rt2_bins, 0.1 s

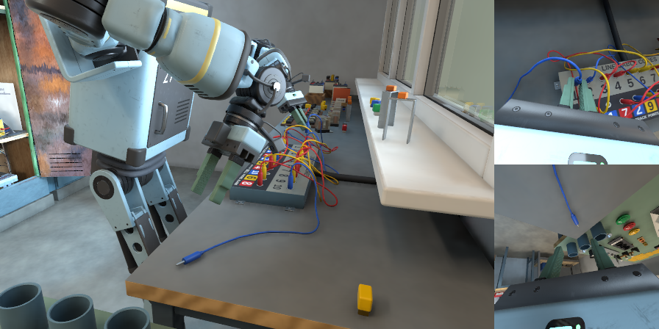R 354 -440 117, -31 -49 -81, 79 -61 7, 52. L 451 192 110, 57 -24 -78, -39 -92 0, 11. Base. Camera 559 -946 347, -25 92 -32, 96 26 2

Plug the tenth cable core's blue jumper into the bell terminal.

0 126 122 116 120 138 132 134 128 128 121 128 127 128 255 128 128 128
